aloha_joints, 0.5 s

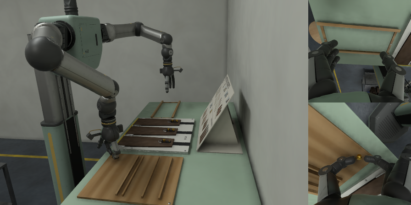R joints 80 63 -123 125 -55 -26 10, 313 -291 6, -2 2 -100, -70 71 3, 19, tips 0 -19 129, 23 103 129, 0 17 131, -23 102 130. L joints 102 67 -117 109 -74 0 -140, 456 390 145, 0 -1 -100, -1 -100 1, 105, tips 0 62 145, 23 -60 147, 0 -61 146, -23 -61 146. Torso joints 858. Base. Camera 718 -1165 505, -22 94 -28, 98 21 -6
[1.781, 1.178, -2.033, 1.907, -1.283, -0.003, -2.442, 0.84, 0.000, 0.062, 0.145, 0.023, -0.060, 0.147, 0.000, -0.061, 0.146, -0.023, -0.061, 0.146, 1.388, 1.094, -2.150, 2.180, -0.959, -0.446, 0.177, 0.15, 0.000, -0.019, 0.129, 0.023, 0.103, 0.129, 0.000, 0.017, 0.131, -0.023, 0.102, 0.130, 0.858, 0.000, 0.000, 0.000]

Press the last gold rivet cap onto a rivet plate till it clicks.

[1.781, 1.177, -2.033, 1.906, -1.283, -0.003, -2.442, 0.84, 0.000, 0.063, 0.145, 0.023, -0.061, 0.147, 0.000, -0.061, 0.146, -0.023, -0.061, 0.146, 1.388, 1.094, -2.149, 2.180, -0.959, -0.446, 0.177, 0.04, 0.000, -0.013, 0.129, 0.023, 0.103, 0.129, 0.000, 0.009, 0.131, -0.023, 0.102, 0.130, 0.858, 0.000, 0.000, 0.000]
